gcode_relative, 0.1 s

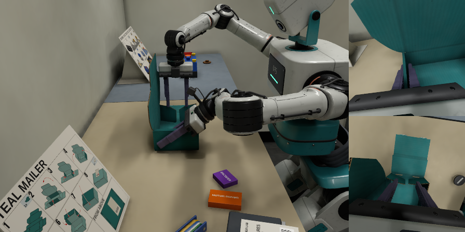R 492 -116 885, 1 0 -100, -100 0 -1, 63. L 539 107 831, 81 1 -59, 0 -100 -2, 12. Base. Camera 424 1029 1358, 6 -91 -42, -100 -5 -5

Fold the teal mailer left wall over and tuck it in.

T2 G91 G1 X0.2 Y0.1 Z-0.3 A1.3 B-0.5 C0.4 S6.9
